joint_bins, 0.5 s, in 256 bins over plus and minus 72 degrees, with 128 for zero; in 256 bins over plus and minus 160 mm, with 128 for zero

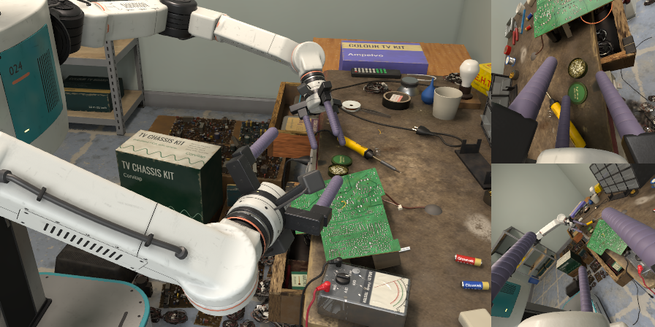R joints 138 49 13 89 67 -80 79, 668 -251 305, 25 96 -7, 97 -25 3, 116. L joints 74 62 95 78 121 59 -119, 727 290 70, 33 -74 -58, -91 -9 -41, 72. Torso joints 606. Camera 709 -919 732, -14 84 -52, 99 16 0

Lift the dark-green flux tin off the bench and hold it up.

128 128 128 128 128 128 128 255 126 118 127 123 128 121 132 158 128
